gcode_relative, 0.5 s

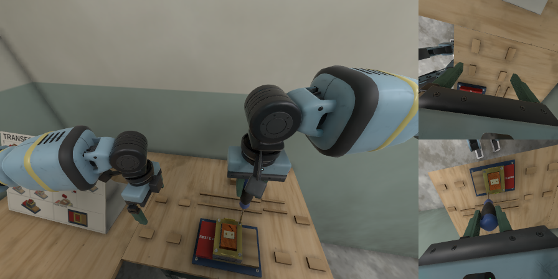R 387 -94 246, 0 -1 -100, 10 100 -1, 32. L 426 175 132, 1 0 -100, 99 -15 1, 106. Head 0 38. Camera 181 0 564, 79 0 -62, 0 -100 0

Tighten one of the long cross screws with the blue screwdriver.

T1 G91 G1 X0.1 Y-0.1 Z7.9 A-0.2 B-0.3 C-11.0 S22.8
